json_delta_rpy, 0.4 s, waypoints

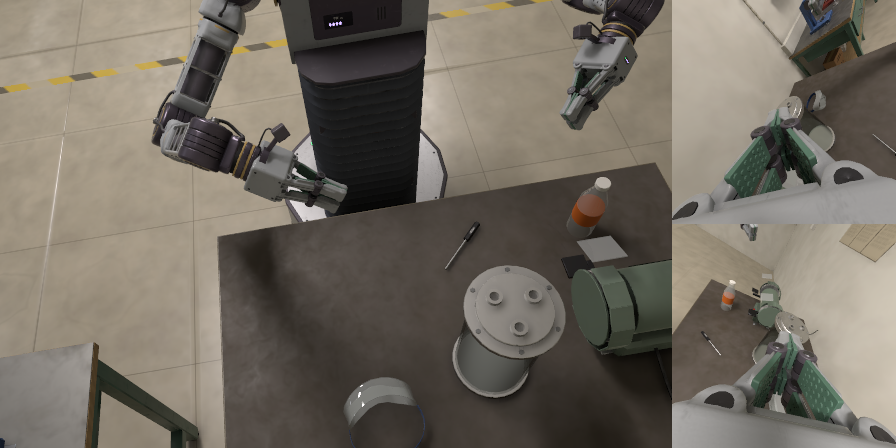R 643 -124 482, 35 84 -41, 93 -24 29, 0. L 562 325 491, 69 -64 -34, -71 -52 -47, 0. Camera 1191 -125 1294, -52 0 -86, 14 99 -9

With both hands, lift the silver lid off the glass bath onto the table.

{"right": {"position": {"x": 81.4, "y": 127.5, "z": -58.5}, "rotation": {"roll": -22.6, "pitch": -16.7, "yaw": 0.5}}, "left": {"position": {"x": 139.3, "y": -44.3, "z": -58.5}, "rotation": {"roll": 23.5, "pitch": -0.8, "yaw": -9.3}}}
